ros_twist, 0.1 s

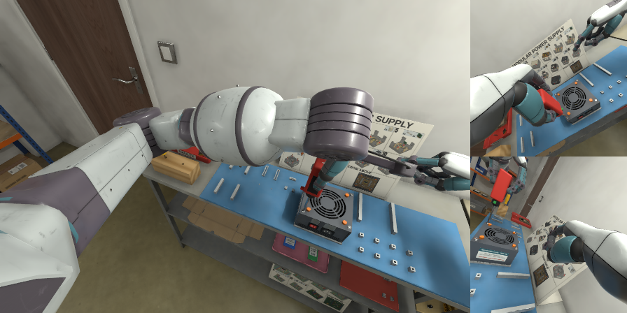R 662 -338 1044, 22 42 -88, 43 77 47, 0, tips 44 96 117, 40 136 150, 7 50 80. L 512 -65 1127, 0 -1 -100, -99 14 0, 36, tips 19 -30 153, 31 -85 155, 6 -87 155. Base. Head 20 46. Camera 141 28 1521, 66 24 -72, 34 -94 0

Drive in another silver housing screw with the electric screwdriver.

right_twist: {linear: {x: 0.000, y: 0.000, z: 0.000}, angular: {x: 0.00, y: 0.00, z: 0.00}}
right_gripper: {position: 0.000}
right_thumb: {thumb_x: 0.000, thumb_y: 0.000, thumb_z: 0.000}
right_index: {index_x: 0.000, index_y: 0.000, index_z: 0.000}
right_middle: {middle_x: 0.000, middle_y: 0.000, middle_z: 0.000}
left_twist: {linear: {x: -0.002, y: -0.001, z: 0.025}, angular: {x: 0.00, y: 0.00, z: -0.03}}
left_gripper: {position: 0.021}
left_thumb: {thumb_x: 0.000, thumb_y: 0.000, thumb_z: 0.000}
left_index: {index_x: 0.000, index_y: 0.000, index_z: 0.000}
left_middle: {middle_x: 0.000, middle_y: 0.000, middle_z: 0.000}
cmd_vel: {linear: {x: 0.000, y: 0.000}, angular: {z: 0.00}}
head: {pan: 0.00, tilt: 0.00}
